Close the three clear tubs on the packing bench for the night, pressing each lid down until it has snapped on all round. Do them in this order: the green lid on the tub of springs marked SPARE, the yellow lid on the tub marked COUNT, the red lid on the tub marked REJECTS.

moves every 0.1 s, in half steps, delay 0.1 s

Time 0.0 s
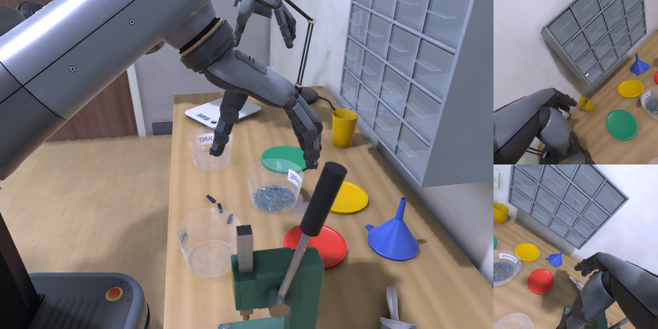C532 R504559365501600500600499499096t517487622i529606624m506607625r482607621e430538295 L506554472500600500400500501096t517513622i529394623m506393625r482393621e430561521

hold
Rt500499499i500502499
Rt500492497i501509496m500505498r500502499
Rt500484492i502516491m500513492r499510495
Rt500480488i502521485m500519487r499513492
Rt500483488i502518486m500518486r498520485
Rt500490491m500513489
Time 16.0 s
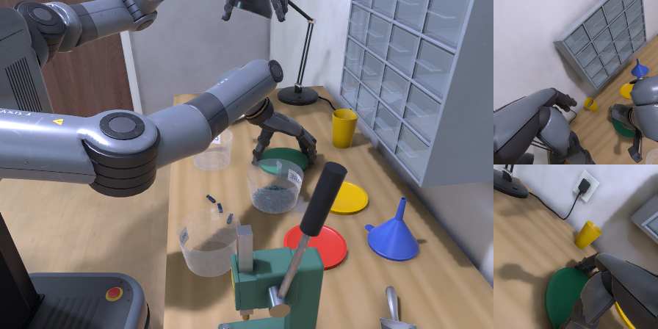C532 R520616452503600501597497524096t517481619i529608622m506612622r482605621e458561363 L502541476500600500400500501096t517513622i529394623m506393625r482393621e425547526

R500514497500500500500
R500512497
R501508499
R501502499
R500496497
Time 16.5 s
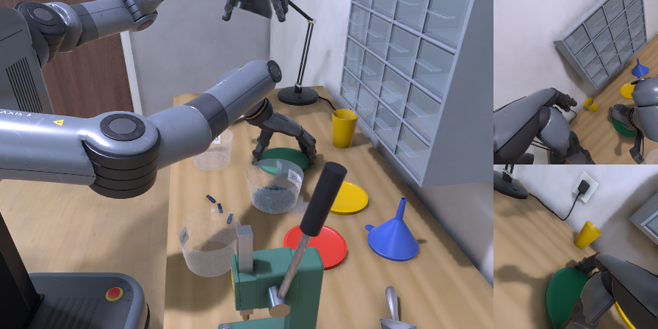C532 R520616452504600501597496524096t517481619i529608622m506611623r482605621e458561363 L502541476500600500400500501096t517513622i529394623m506393625r482393621e425547526

R500484500
R500474500
R500468500
R500466500
R500470500
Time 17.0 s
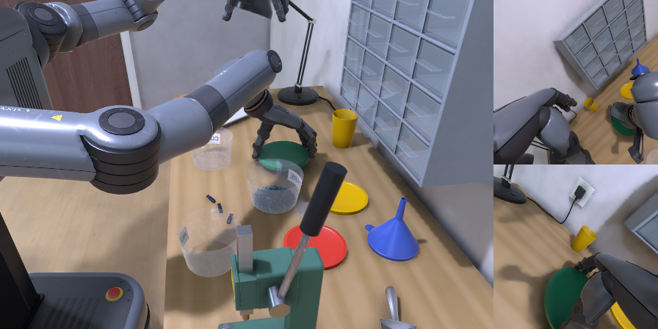C532 R520610452504600501597495524096t517481619i529608623m506611623r482605621e459558362 L502541476500600500400500501096t517513622i529394623m506393625r482393621e426547526

R500480500
Re499504499
hold
hold
hold
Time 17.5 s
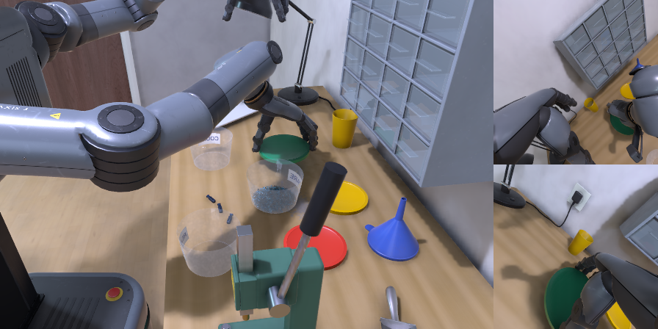C532 R520606452504600501597495524096t517481619i529608623m506611623r482605621e459557362 L502541476500600500400500501096t517513622i529394623m506393625r482393621e425547526

R497486500
R496470496499502499500
R490450484499506499500
R487438470499508499500
R481442446499510499500
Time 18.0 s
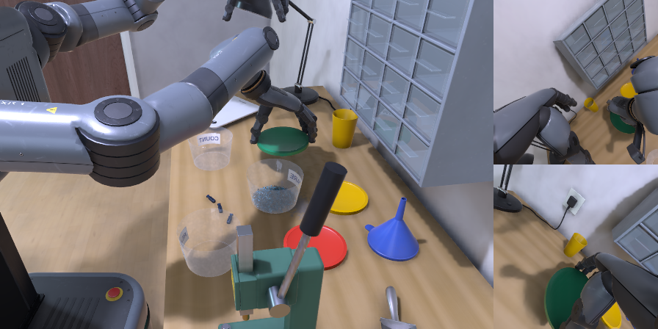C532 R518598450505600501598495521096t517481619i529608623m506611623r482605621e460554360 L502541476500600500400500501096t517513622i529394623m506393625r482393621e425547526

R478456425499510499500
R479476412497510500500e495500418
R480494405497510500500
R483512410497510500500
R486520419499510501500
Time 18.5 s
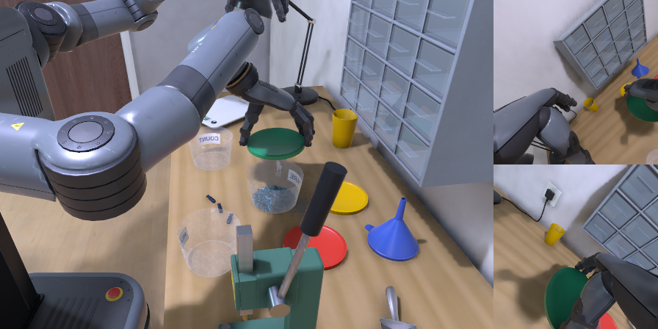C532 R513590430507600499599493513096t517481619i529608623m506611623r482605621e459551341 L502541476500600500400500501096t517513622i529394623m506393625r482393621e425547526

R491520441499508501500
R495514463
R497508482
L500500500
hold
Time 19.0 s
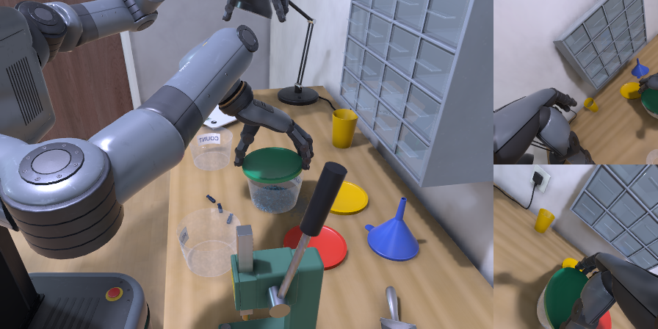C532 R511594416507600498599493508096t517481619i529608623m506611623r482605621e455552329 L502541476500600500400500501096t517513622i529394623m506393625r482393621e425547526

hold
R500506500500502497500
R499512501
R499516501500500497500
R500516500
R501512499501500499500
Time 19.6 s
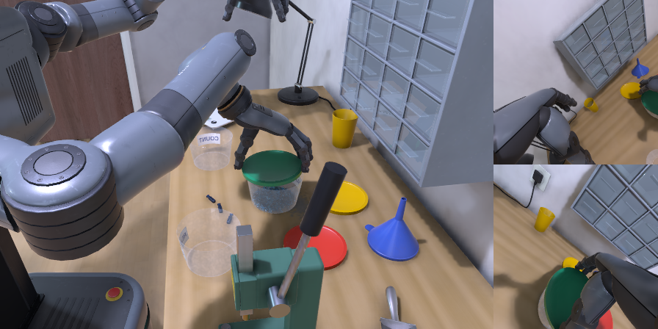C532 R511597416508600498599492507096t517481619i529608623m506611623r482605621e455553329 L502541476500600500400500501096t517513622i529394623m506393625r482393621e426547526

R503508500
R506504500
R507502501
R507500501
R507500501
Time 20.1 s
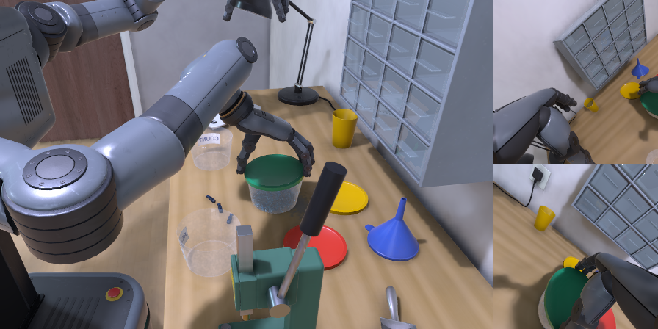C532 R512599416509600498599491507096t517481619i529608623m506611623r482605621e455554329 L502541476500600500400500501096t517513622i529394623m506393625r482393621e426547526

R504502501500500503500
R503504500499500507500
R503508500499500510500
R501510501499500510500
hold
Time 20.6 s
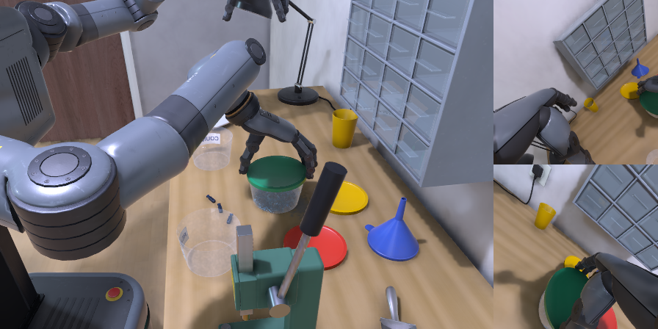C532 R513600416505600498600495507096t517481619i529608623m506611623r482605621e456554331 L502541476500600500400500501096t517513622i529394623m506393625r482393621e426547526

hold
hold
R499506499t498512503i500491503m500494501
R499508499t498521505i500486505m500491502r500497501
R501508499t499529505i499481505m500488502r500495501
R501512499i499480505
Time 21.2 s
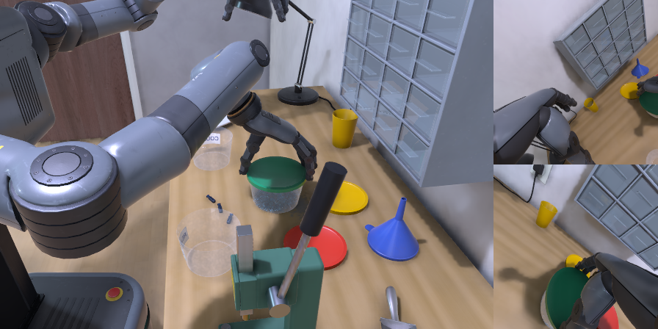C532 R513600417502600498600498507096t516483620i529608623m506612623r482606621e456554331 L502541476500600500400500501096t517513622i529394623m506393625r482393621e426547526

R501516499500500503500i499481505
R503520497i499481505r500494502
R501526496i499481505
R500530497i499481505
R503536497497500503500t501526504i498479505m500485503r500496501
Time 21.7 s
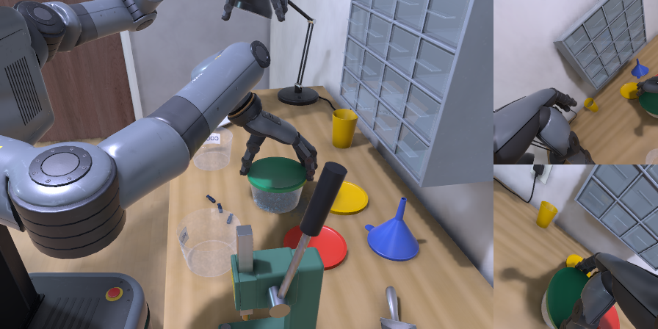C532 R513601417502600498600498507096t516484620i529608623m506612623r482606621e456554331 L502541476500600500400500501096t517513622i529394623m506393625r482393621e425547526

R503540497
R503542497499500504500
R501544496
R501544496
hold
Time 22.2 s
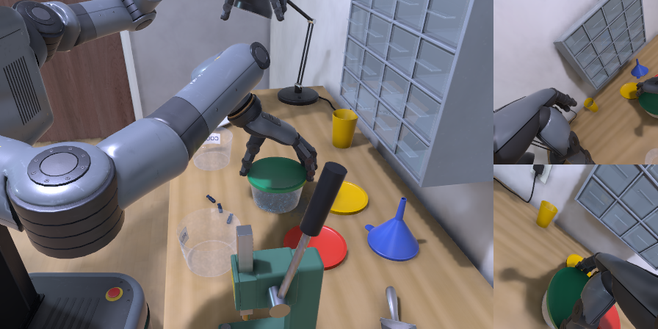C532 R513601417502600499600498507096t516483620i529608622m506612623r482607621e456555332 L501541476500600500400500501096t517513622i529394623m506393625r482393621e425547526

hold
R501536496t501521504i499481505m500486503r500496501e497520500
R501526496t501518504i499483505m500488503r500497501
R501514496499500501500t501515503i499485505
R501504496t501513503m500489503
R501498499t501512502i499487504r500498501
R501494499t500511502m500490502
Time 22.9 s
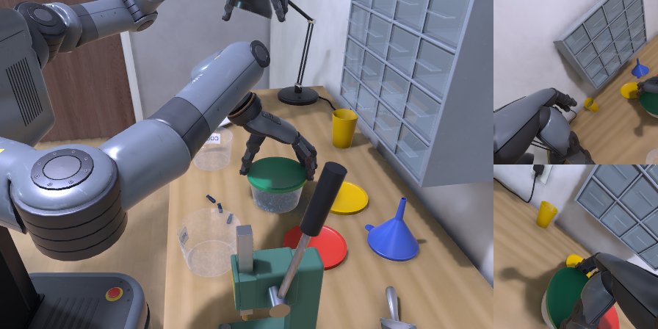C532 R513600417502600498600498507096t516483620i529608623m506612623r482606621e456555331 L502541476500600500400500501096t517513622i529394623m506393625r482393621e426547526

R500496497t500507502i499492503m500493502 L500500500
Rt500504501m500494501r500501500
Rt501502501i500497501m500498500
Ri500498500
R500502500t501503501
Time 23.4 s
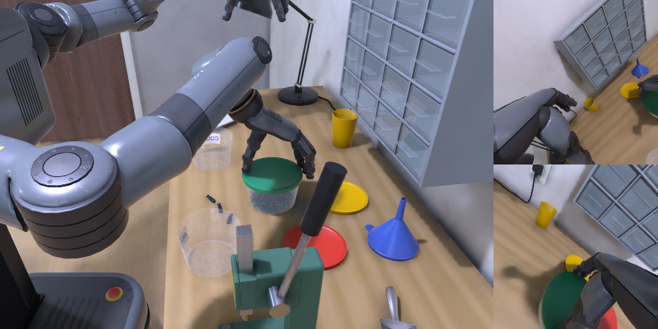C532 R513599417501600498600499507096t516487621i528599626m506604625r482606622e456554331 L502541476500600500400500501096t517513622i529394623m506393625r482393621e426547526

R500500500t501499499i501504498m500503498r500503498 L500500500
R500496500t500493497i501513495m500511495r499508495
R500494500t500488495i502520491m500515493
R500490500i502518491m500513494r499509494
R500478500i501510494r499507496
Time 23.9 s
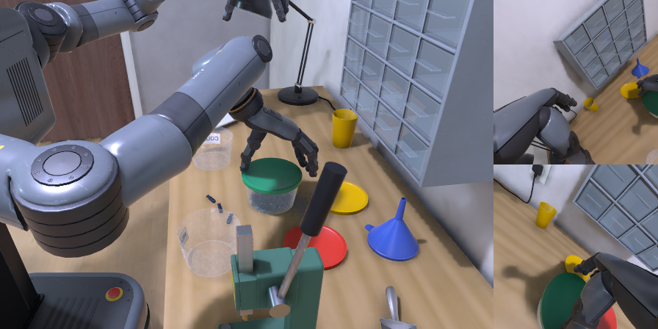C532 R513599417501600498600499507096t517483619i529602625m506609622r482611619e456554331 L502541476500600500400500501096t517513622i529394623m506393625r482393621e426547526

R500468500t500499499i501508495m500501499r500504498
R499468510499504499500i501507496
R502476525500510500500
R510496552501520499500
R520516574501528499500
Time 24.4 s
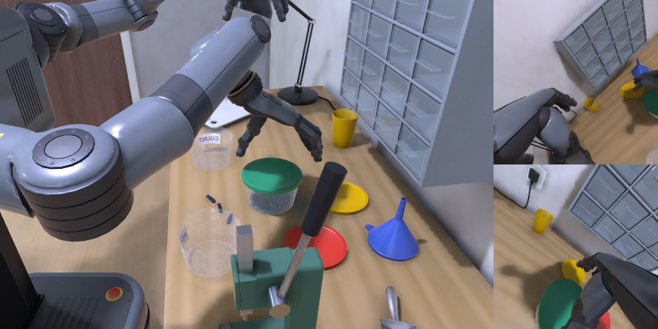C532 R513591419501600498600499503096t516476616i530616619m506618618r481618615e457550335 L502541476500600500400500501096t517513622i529394623m506393625r482393621e426547526

R533536580500530497500
R548548572500530497500
R561552543501526499500
R568550507503524497500
R576544468501522496500
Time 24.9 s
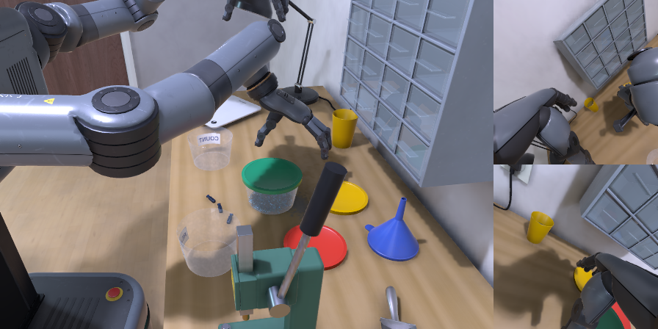C532 R524601437501600498597498477096t517476616i530616619m506618618r481618615e460551362 L502541476500600500400500501096t517513622i529394623m506393625r482393621e426547526

R577536440501520496500
R571526426503518497500
R562518424501516499500
R543510439501512499500
R526504462
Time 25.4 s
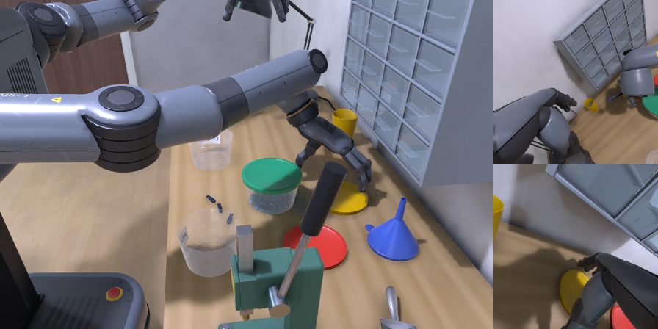C532 R543610422502600499591497459096t517476616i530616619m506618618r481618615e459553366 L502541476500600500400500501096t517513622i529394623m506393625r482393621e426547526

R512502481499502499500
hold
R500500500
hold
hold
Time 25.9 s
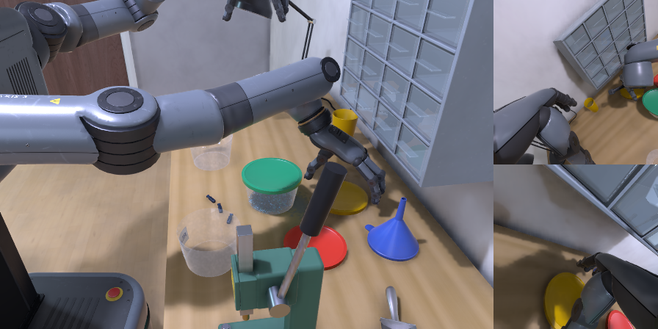C532 R547610417503600498590497457096t517476616i530616619m506618618r481618615e459553365 L502541476500600500400500501096t517513622i529394623m506393625r482393621e426547526

R500510497
R501520496501500501500t500503501i499495502m500498502r500496502
R501524496t500505502m500496503r501494504
R501522499m500496503
R500516500t501500500i500500499m500501500
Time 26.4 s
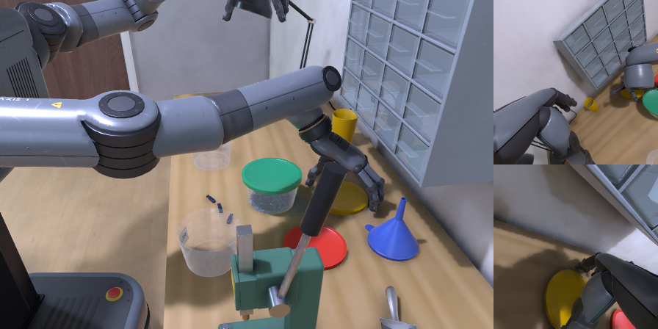C532 R547614416502600499590497456096t517479617i529609622m506615620r481614617e459554365 L502541476500600500400500501096t517513622i529394623m506393625r482393621e426547526

R500510500t500503501i500500499m500500499
Rt500506502i500498500m500499500
Rt500502501i501505497m500497502
Rt500501501
Rt500499500i501507496
Rt500501501i500497501m500498501r500496502
Rt500507503i499490502m500492503r501491503
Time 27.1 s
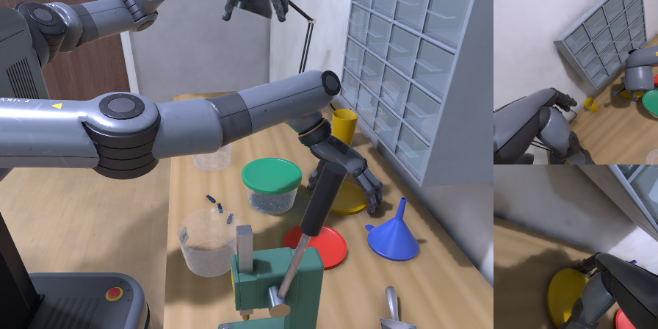C532 R547616416503600499590497457096t517482619i529609622m506614621r481612619e459555366 L502541476500600500400500501096t517513622i529394623m506393625r482393621e426547526

R499502499500500500500t500511504i499487502m500488503r501487502
Rt500503502i499494502m500488503r501488501
Rt500499500i500501500m500489502r500495500
R499504501r500495500
Rr500499500
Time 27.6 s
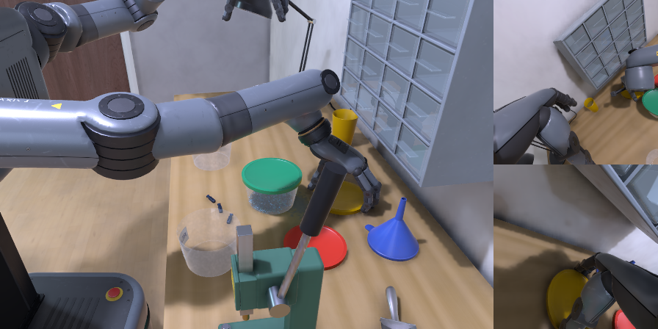C532 R547615416504600498590496457096t516482620i529604624m506605624r483598621e459555365 L502541476500600500400500501096t517513622i529394623m506393625r482393621e426547526

Rt500506502m500498501
Rt500510503i500499500m500498501r500501500
R497504500t500509503
Rt500506502r500499500
R500500500
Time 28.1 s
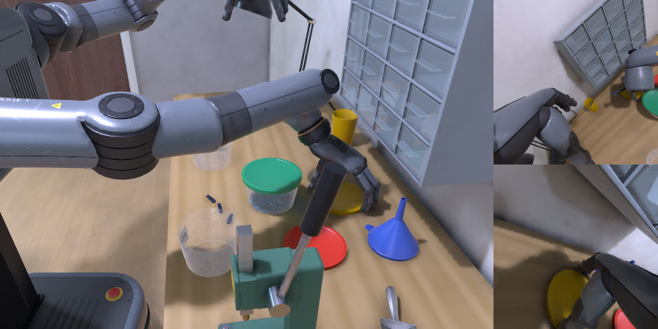C532 R547615416504600498590496457096t517484621i529603624m506606624r483599621e459555365 L502541476500600500400500501096t517513622i529394623m506393625r482393621e426547526

R499498501
R499492501
R500484500
R500476500
R500476500
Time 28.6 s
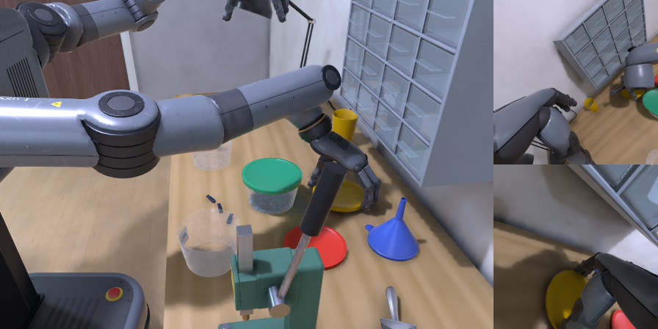C532 R547613416503600499590497457096t517483620i529602625m506605625r483598621e459554365 L502541476500600500400500501096t517513622i529394623m506393625r482393621e426547526

R499480499
R499486499
hold
hold
hold
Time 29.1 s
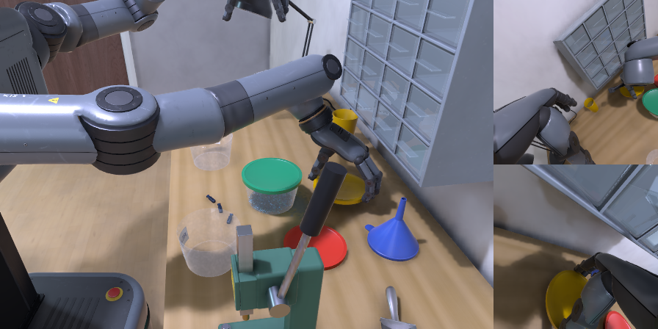C532 R547609416503600499590497457096t517483620i529602625m506605625r483598621e459552364 L502541476500600500400500501096t517513622i529394623m506393625r482393621e426547526

R494500513
R485500529
R469498553
R459498571
R453500584
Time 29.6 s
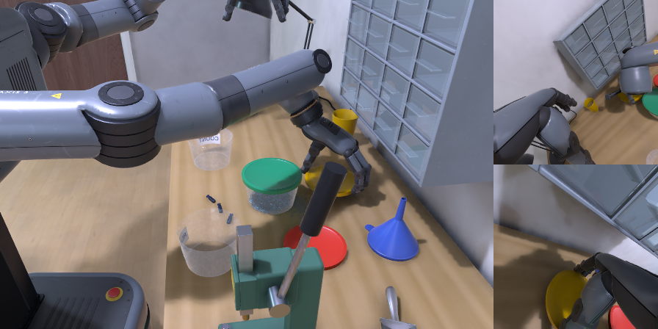C532 R542609425503600499590497457096t517483620i529602625m506605625r483598621e459552368 L502541476500600500400500501096t517513622i529394623m506393625r482393621e426547526

R450498587
R452492578
R454486564500496500500
R447464544501490499500
R437446529501486499500
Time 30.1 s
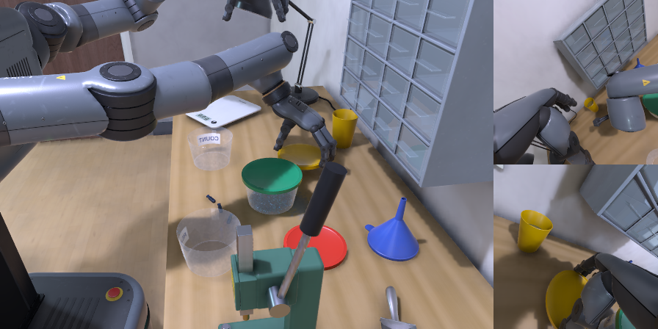C532 R529606445503600499591497459096t517483620i529602625m506605625r483598621e455550381 L502541476500600500400500501096t517513622i529394623m506393625r482393621e426547526

R424438516503484497500e518488446
R413442508503482497500e518484441
R405452504501482499500e515470447
R400466502501482499500e510470458 Le501502499
R397478505501482499500
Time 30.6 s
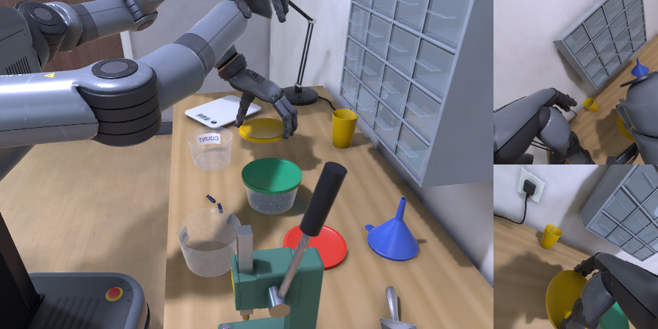C532 R509593449506600502596494472096t517483620i529602625m506605625r483598621e459545368 L502541476500600500400500501096t517513622i529394623m506393625r482393621e425547526

R394492508500484500500
R403504513500486500500
R412514515501486499500
R437514514501488499500
R460512510500492500500e500514506
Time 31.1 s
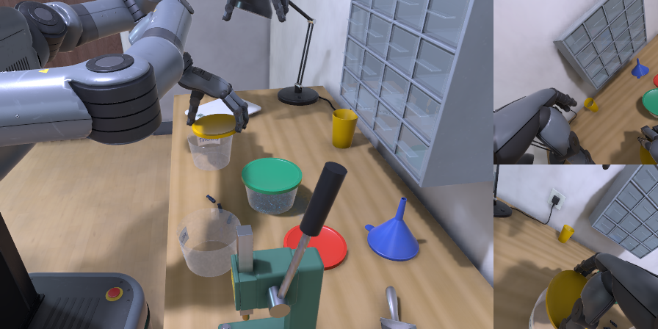C532 R481592453509600504599492487096t517483620i529602625m506605625r483598621e460542364 L502541476500600500400500501096t517513622i529394623m506393625r482393621e426547526

R480506504e499512504
Re503504500
R500500500
hold
R500500500
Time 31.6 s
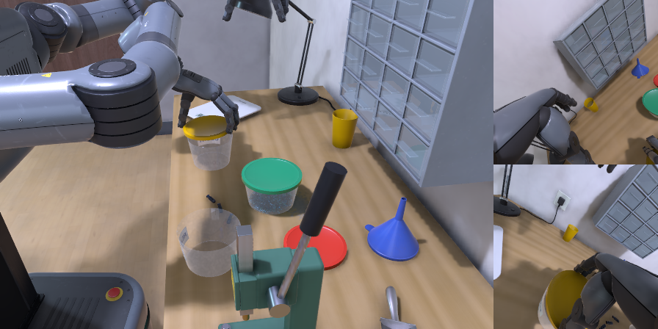C532 R477593454509600504599492490096t517483620i529602625m506605625r483598621e460544365 L502541476500600500400500501096t517513622i529394623m506393625r482393621e426547526

R499508501501500499500
R499514501501500496500
R499516501501500496500
R499516501501500496500
R499514501
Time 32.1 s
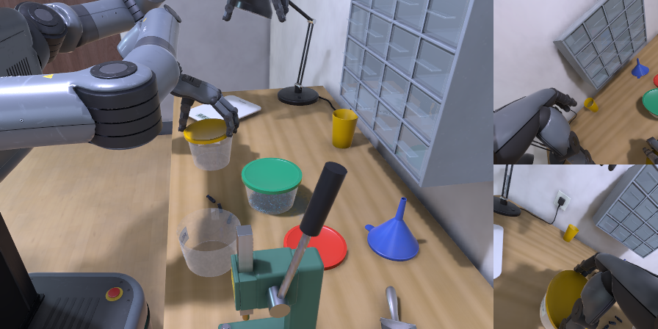C532 R477596454511599505599489490096t517483620i529602625m506605625r483598621e460545366 L502541476500600500400500501096t517513622i529394623m506393625r482393621e426547526

R500508500
R506502500
R508500499
R508500499
R507500498
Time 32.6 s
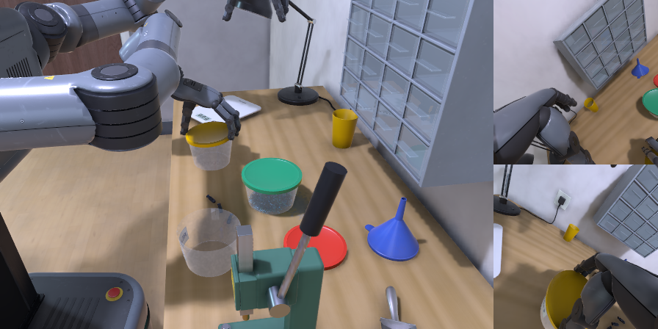C532 R478598454512599505599489490096t517483620i529602625m506605625r483598621e460545366 L502541476500600500400500501096t517513622i529394623m506393625r482393621e426547526

R504502498502500504500
R504506498501500508500
R503508500501500511500
R501510501501500511500
hold
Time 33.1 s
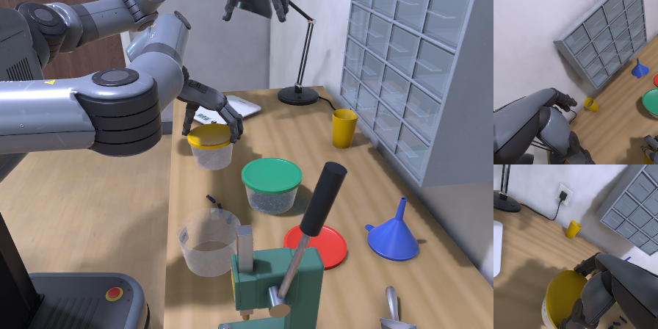C532 R479599454505600506599495490096t517483620i529602625m506605625r483598621e460546365 L502541476500600500400500501096t517513622i529394623m506393625r482393621e426547526

hold
R499504499t499509503i501499500m500497500r500498501
R500506497t499517505i500495502m500494501
R499508499t500527506i500489503m500492501r500496501
R499510499t500531506i500487503m500491501
R501514499i500486503m500490500
